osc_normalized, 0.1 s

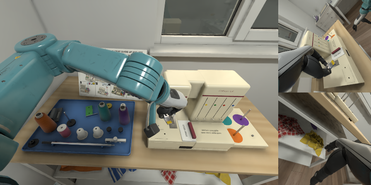R 341 -361 678, 0 0 -100, 100 0 0, 96, tips 15 -12 123, 21 106 124, 4 106 125. L 419 40 1018, 19 16 -97, -66 75 0, 4, tips 16 -33 124, 15 -60 126, 7 -45 63. Base. Head 22 42. Camera 160 32 1333, 69 28 -67, 38 -93 0

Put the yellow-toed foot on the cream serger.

[0.000, 0.000, 0.000, 0.000, 0.000, 0.000, -1.00, 0.000, 0.000, 0.000, 0.000, 0.000, 0.000, 0.000, 0.000, 0.000, 0.071, -0.052, -0.123, 0.001, -0.005, -0.119, 1.00, 0.000, 0.000, 0.000, 0.000, 0.007, -0.001, 0.000, 0.000, 0.000, 0.000, 0.000, 0.000, 0.000, 0.000]
